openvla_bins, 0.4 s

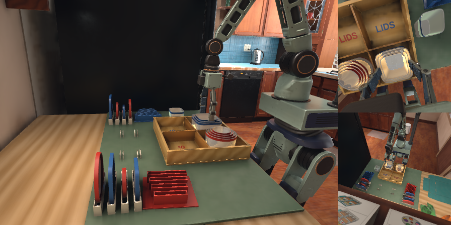R 165 3 966, -5 95 32, -21 -32 92, 92. Base. Camera 408, 4 -95 -32

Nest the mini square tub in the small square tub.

108 108 142 128 128 128 169 128 128 128
